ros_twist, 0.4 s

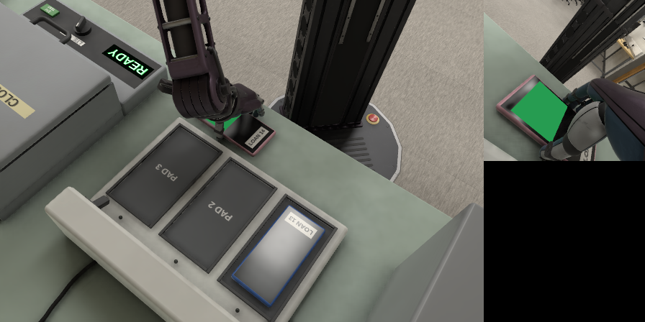R 296 -382 13, 0 1 -100, -71 71 1, 67, tips 14 1 105, 17 82 106, 3 81 105, -11 80 102, -23 80 90. Camera 765 -455 644, -51 10 -85, 14 99 4

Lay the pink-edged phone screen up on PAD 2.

twist: {linear: {x: -0.001, y: 0.000, z: 0.008}, angular: {x: 0.00, y: 0.00, z: 0.00}}
gripper: {position: 0.052}
thumb: {thumb_x: 0.000, thumb_y: 0.000, thumb_z: 0.000}
index: {index_x: 0.000, index_y: 0.000, index_z: 0.000}
middle: {middle_x: 0.000, middle_y: 0.000, middle_z: 0.000}
ring: {ring_x: -0.002, ring_y: 0.002, ring_z: -0.002}
little: {little_x: 0.000, little_y: 0.000, little_z: 0.000}
